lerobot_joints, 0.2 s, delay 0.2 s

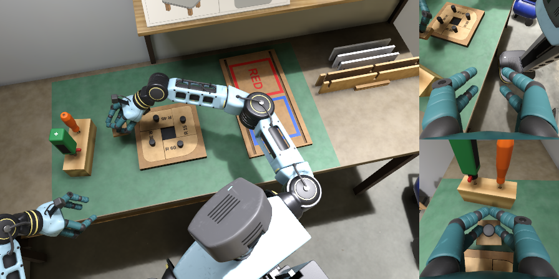R joints 94 17 -82 67 111 -53 64, 606 89 926, 23 74 -63, 95 -32 -2, 0, tips 19 -6 130, 19 7 130, -19 16 131, -19 -18 130. L joints 91 86 -64 107 -44 97 -150, 372 288 972, -3 -65 -76, -100 6 -1, 40, tips 19 28 131, 19 -28 131, -19 -28 131, -19 28 131. Torso joints 506. Base. Camera 1 115 1884, 36 -24 -90, -57 -82 0
{"right_j1.pos": 93.8, "right_j2.pos": 16.8, "right_j3.pos": -82.2, "right_j4.pos": 67.1, "right_j5.pos": 111.1, "right_j6.pos": -52.7, "right_j7.pos": 64.1, "right_grip.pos": 0, "right_thumb_x.pos": 18.6, "right_thumb_y.pos": -6.3, "right_thumb_z.pos": 130.4, "right_index_x.pos": 18.6, "right_index_y.pos": 6.8, "right_index_z.pos": 130.4, "right_middle_x.pos": -18.6, "right_middle_y.pos": 16.4, "right_middle_z.pos": 130.5, "right_ring_x.pos": -18.6, "right_ring_y.pos": -18.0, "right_ring_z.pos": 130.5, "left_j1.pos": 90.8, "left_j2.pos": 86.2, "left_j3.pos": -64.4, "left_j4.pos": 106.7, "left_j5.pos": -43.7, "left_j6.pos": 97.3, "left_j7.pos": -150.3, "left_grip.pos": 36, "left_thumb_x.pos": 18.6, "left_thumb_y.pos": 28.4, "left_thumb_z.pos": 131.4, "left_index_x.pos": 18.6, "left_index_y.pos": -28.1, "left_index_z.pos": 131.5, "left_middle_x.pos": -18.6, "left_middle_y.pos": -27.9, "left_middle_z.pos": 131.1, "left_ring_x.pos": -18.6, "left_ring_y.pos": 27.8, "left_ring_z.pos": 131.3, "t1.pos": 506.2, "forward.pos": 0.0, "left.pos": 0.0, "turn_left.pos": 0.0}

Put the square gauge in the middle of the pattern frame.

{"right_j1.pos": 90.6, "right_j2.pos": 40.2, "right_j3.pos": -79.8, "right_j4.pos": 91.7, "right_j5.pos": 113.8, "right_j6.pos": -49.8, "right_j7.pos": 67.9, "right_grip.pos": 0, "right_thumb_x.pos": 18.6, "right_thumb_y.pos": -4.3, "right_thumb_z.pos": 129.7, "right_index_x.pos": 18.6, "right_index_y.pos": 3.5, "right_index_z.pos": 128.8, "right_middle_x.pos": -18.6, "right_middle_y.pos": 13.0, "right_middle_z.pos": 129.4, "right_ring_x.pos": -18.6, "right_ring_y.pos": -14.7, "right_ring_z.pos": 129.4, "left_j1.pos": 91.2, "left_j2.pos": 86.1, "left_j3.pos": -64.6, "left_j4.pos": 106.6, "left_j5.pos": -43.6, "left_j6.pos": 97.5, "left_j7.pos": -150.3, "left_grip.pos": 36, "left_thumb_x.pos": 18.6, "left_thumb_y.pos": 28.5, "left_thumb_z.pos": 131.4, "left_index_x.pos": 18.6, "left_index_y.pos": -28.3, "left_index_z.pos": 131.5, "left_middle_x.pos": -18.6, "left_middle_y.pos": -28.4, "left_middle_z.pos": 131.1, "left_ring_x.pos": -18.6, "left_ring_y.pos": 27.7, "left_ring_z.pos": 131.2, "t1.pos": 505.1, "forward.pos": 0.0, "left.pos": 0.0, "turn_left.pos": 0.0}
